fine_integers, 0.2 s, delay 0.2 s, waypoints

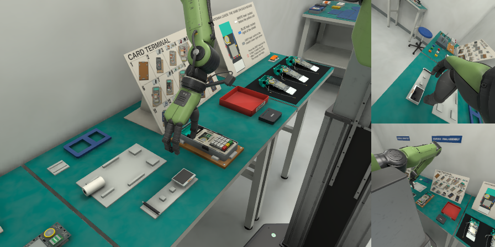R 360 -334 964, 0 2 -100, 99 11 0, 63, tips 15 8 124, 24 86 125, 6 86 125, -10 40 66. Base. Camera 791 93 1443, -59 -57 -57, -70 71 0
36014,-33362,96403,-20855,-23338,-152,6327,1526,762,12449,2368,8551,12504,610,8626,12507,-1014,4038,6596,0,0,0

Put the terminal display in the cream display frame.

36014,-33362,91403,-20984,-23362,-90,6323,1532,729,12449,2364,8641,12591,608,8644,12510,-1018,4077,6564,-44,0,1
